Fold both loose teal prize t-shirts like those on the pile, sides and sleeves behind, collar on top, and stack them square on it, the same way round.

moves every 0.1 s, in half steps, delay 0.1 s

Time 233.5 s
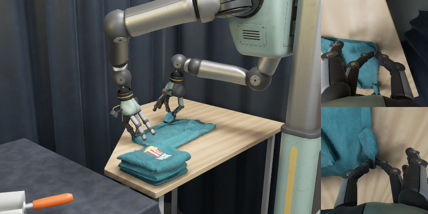C517 R518641689489599506415488551000t500488644i523578645m500506647r477578645e603591644 L477644630520598506426511567000t500510646i523423645m500493648r477413641e470532564

Li500499500
R503498499 Lr500499499
R501498498
hold
Lr500502501
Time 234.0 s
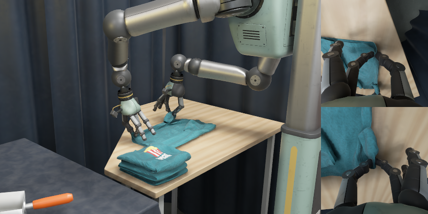C517 R517640688489599506415488551000t500488644i523578645m500506647r477578645e603591644 L477644630520598505427512567000t500510646i523422645m500493648r477412641e470532564

Lr500504502
hold
R503498497 L503498499r500504502
R509494495500502500500 L503496497r500504502
R515490491500506500500 L506496496r500504502
R519486486500508500500 L507494494
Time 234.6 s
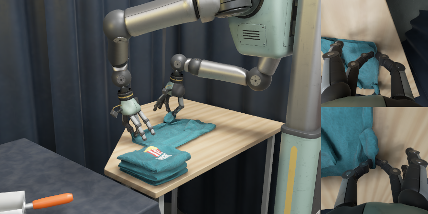C517 R518640688490599506416488552000t500488644i523578645m500506647r477578645e604591643 L477644630520598505427512567000t500510646i523422645m500493648r477418643e470532563

R522484484500508500500 L509494495r500503501
R525486483500510500500 L509494493
R528490480500510500500 L510496491r500502501
R529494478500510500500 L510496491
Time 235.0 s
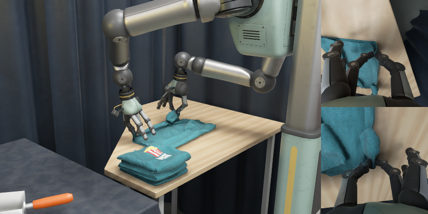C517 R523637684490599507420488558000t500488644i523578645m500506647r477578645e609593639 L479643628520598505427511567000t500510646i523422645m500493648r477421645e469531561

R530498476500512500500 L513498490498500499500
R532498477502512501500 L513500490r500501500
R531498479502510501500 L513500490498500499500
R529500478499510502500 L515500491
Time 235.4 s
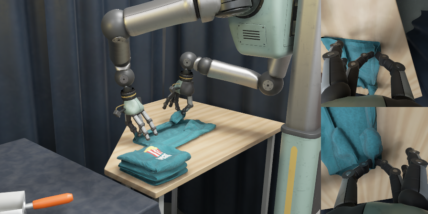C517 R529636679490599509425487565000t500488644i523578645m500506647r477578645e617594637 L481643626521598504427512567000t500510646i523422645m500493648r477422645e469532560

R529502478499512502500 L515500491
R527508477500512500500 L513502490
R527512479500510500500 L511504490
R524516480500510500500 L510506491
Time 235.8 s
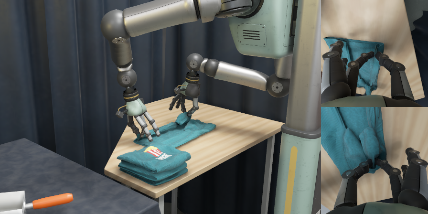C517 R534637674490599510430486570000t500488644i523578645m500506647r477578645e623595635 L484643624521598504427513567000t500510646i523422645m500493648r477423645e469532559

R520516485500508500500 L508506492
R516514487500506500500 L507504494
R512510492500506500500 L506504496
R506504496
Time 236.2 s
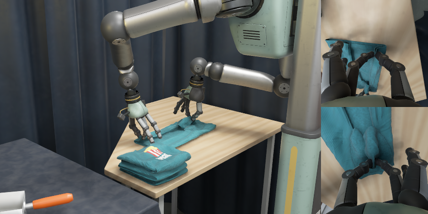C517 R539641671491599511435486575000t500488644i523578645m500506647r477578645e629595635 L485645623521598504427513567000t500510646i523422645m500493648r477423645e469533558

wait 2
Rt500527485m500461471r500501500 Lt500485493i500499499m500523488r500499500
Rt500517492i500508496m500475483r500509496 Lt500493496i500491495m500513493r500491496
Rt500500498i500517490m500499495r500514492 Lt500504498i500486492m500496497r500486492
Rt500491500i500519488m500513499r500520487 Lt500511499i500479486m500487499r500480487
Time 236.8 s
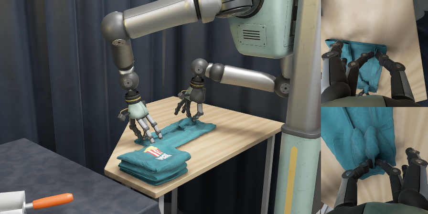C517 R539641670491599511435486575000t500488644i523582643m500506647r477582643e629595635 L485645623521598504427513567000t500511646i523418643m500493648r477418643e469533558

Rt500489501i500516489m500515500r500518487 Lt500512499i500482487m500486499r500482487
Rt500488502i500511491m500516501 Lt500510500i500488491
Rt500494501i500506495m500507501 Lt500505500m500495500
Rt500498500m500501500
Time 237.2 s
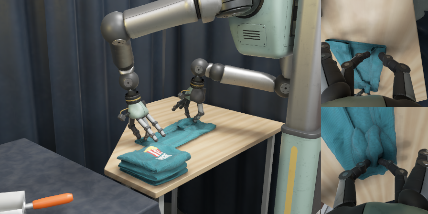C517 R539641670491599511435486575025t500479645i523600631m500521647r477601630e629595635 L485645623521598504427513567023t500521644i523398630m500480646r477399630e469533558

hold
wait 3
R504498495 L504498495
R512498488 L511498490
R519498482 L521500483
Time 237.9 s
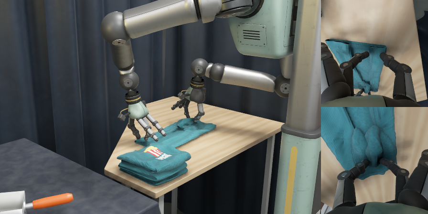C517 R540641670491599511435486575025t500478645i523602629m500521647r477602629e630595635 L486645622521598504427513567025t500522645i523397629m500480646r477398629e469533557

R525498478 L527500479
R527496479 L527498477e496496483
R527492483498498499500 L526496481503500503500
R523488492497496497500 L523492486508498508500
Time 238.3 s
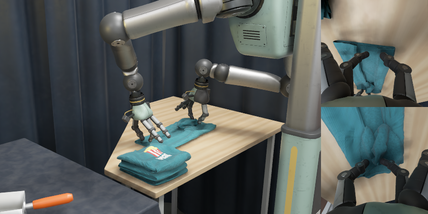C517 R545641665491599511435486575025t500478645i523602629m500521647r477602629e636595632 L491645618521598504427512567025t500522645i523397629m500480646r477398629e468533552

R520482500495494496500 L520484489509498510500
R518476508493492495500 L516480494510498511500
R513480515495490496500 L512480497508498508500
R510486522496490494500 L512484497
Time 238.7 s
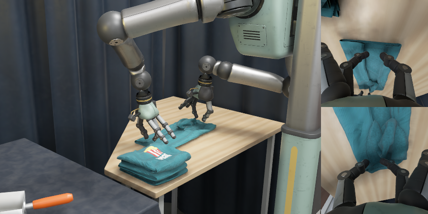C517 R549637666493600506431491572025t500478645i523602629m500521647r477602629e633595627 L494642616513598511425502566025t500522645i523397629m500480646r477398629e467532546

R508490532496490494500 L510486502501500503500
R508494536495492496500 L507488503
R505496533497494497500 L506490502
R501496527499494497500 L504492502
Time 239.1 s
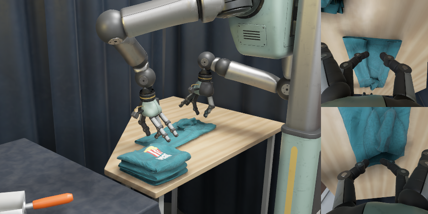C517 R550635672497600502426496567025t500478645i523602629m500521647r477602629e627595626 L496639616512599512425501566025t500522645i523397629m500480646r477398629e467531546

R501498513
hold
hold
R494498493 L502500501
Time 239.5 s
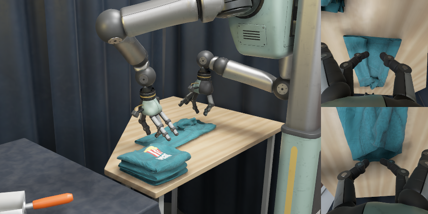C517 R550635675498600502425497566025t500478645i523602629m500521647r477602629e626595627 L496639616512599512425501566025t500522645i523397629m500480646r477398629e467531546

R487498485
R482498481 L502500501
R480498480 L503502499
R479498478 L503502499498500499500
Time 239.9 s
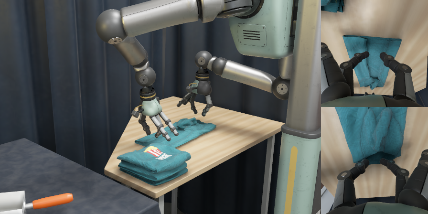C517 R547635672498600502425497566025t500478645i523602629m500521647r477602629e625595628 L496639616512599512425501566025t500522645i523397629m500480646r477398629e467531546

R480500476
R479502473 L502500501
R480504472 L502502501
R483512473 L502502501
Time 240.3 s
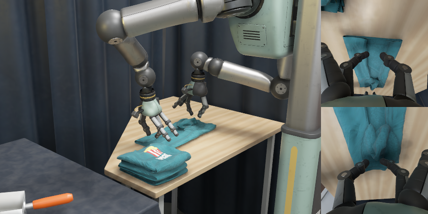C517 R541635667498600503425497566025t500478645i523602629m500521647r477602629e623595629 L496640616512599512425502566025t500522645i523397629m500480646r477398629e467531547

R489522476 L502502501
R501526478 L504502502497500501500
R512526481 L504502502
R516524487 L502502501
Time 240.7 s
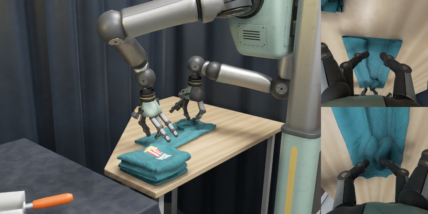C517 R540640661498600502425497566025t500478645i523602629m500521647r477602629e626596629 L496641617512599511425502566025t500522645i523397629m500480646r477398629e467532548

R515522491 L503502499
R509522493 L502502501
R507520494 L502504501
R505512498 L502504501
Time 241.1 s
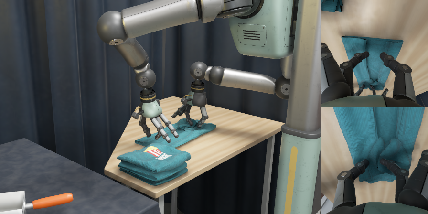C517 R542646660498600502425497566025t500478645i523602629m500521647r477602629e629596629 L496642617512599510425502566025t500522645i523397629m500480646r477398629e467532549

R504500500 L502502501497500501500
R504482502m500499500 L502502501
R505468504 L502502501
R509462510 L504502500
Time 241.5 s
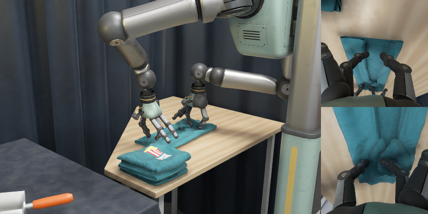C517 R543644660498600502425497566024t500478645i523602629m500520646r477602629e628596629 L496643617512599509425503566025t500522645i523397629m500480646r477398629e468533550

R512464518e490498487
R520470535 L502502501
R527478549
R529492554 L502502501498500499500
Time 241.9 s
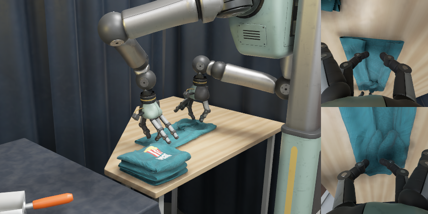C517 R546637666497600502425497566024t500478645i523602629m500520646r477602629e627595626 L496643617512599509425503566025t500522645i523397629m500480646r477398629e468533550

R526504546
R523512538
R518514529 L503500499
R512510518
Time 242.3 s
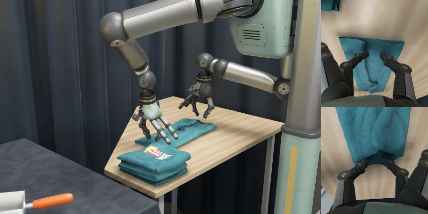C517 R551638675498600502425497566024t500478645i523602629m500520646r477602629e627595626 L496644617512599508425504566025t500522645i523397629m500480646r477398629e468533551

hold
hold
hold
R497518497 L500510500
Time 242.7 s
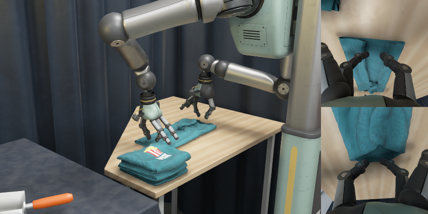C517 R552639677498600502425497566024t500478645i523602629m500520646r477602629e627595626 L496644617512599508425504566025t500522645i523397629m500480646r477398629e468533551

R493536495 L500522500
R495540496 L503526499
R498534499 L503520499
R501524498 L503510499m500501500
